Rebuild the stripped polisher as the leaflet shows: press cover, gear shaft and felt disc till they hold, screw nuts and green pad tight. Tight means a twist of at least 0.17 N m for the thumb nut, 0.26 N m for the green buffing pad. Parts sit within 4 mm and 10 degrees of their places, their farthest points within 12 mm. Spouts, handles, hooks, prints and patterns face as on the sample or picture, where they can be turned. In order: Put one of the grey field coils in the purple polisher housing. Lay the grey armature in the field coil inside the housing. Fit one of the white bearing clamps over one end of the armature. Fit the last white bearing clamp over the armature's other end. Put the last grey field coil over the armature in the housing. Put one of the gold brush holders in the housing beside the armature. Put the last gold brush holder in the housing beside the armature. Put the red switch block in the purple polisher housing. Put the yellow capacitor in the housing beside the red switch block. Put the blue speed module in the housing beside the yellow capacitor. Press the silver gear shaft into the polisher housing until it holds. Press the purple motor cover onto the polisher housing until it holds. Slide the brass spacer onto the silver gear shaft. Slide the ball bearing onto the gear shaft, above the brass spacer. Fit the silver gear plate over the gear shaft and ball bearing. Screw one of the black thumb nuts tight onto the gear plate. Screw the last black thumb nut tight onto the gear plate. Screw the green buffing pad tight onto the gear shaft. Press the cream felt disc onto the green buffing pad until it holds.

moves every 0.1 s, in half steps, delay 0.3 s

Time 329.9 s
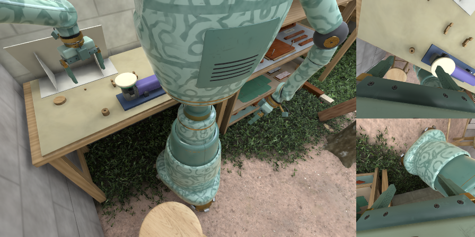C551 R600695405455589495444467424110e626574401 L410609397500600501568499574110e389521335

hold
hold
hold
hold
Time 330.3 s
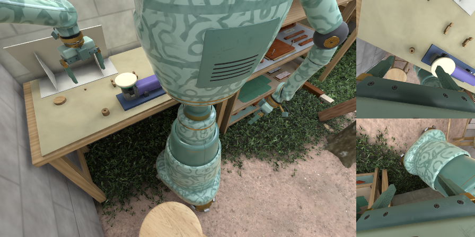C551 R600695405455589495444467424110e626574401 L410609397500600501568499574110e389521335

done
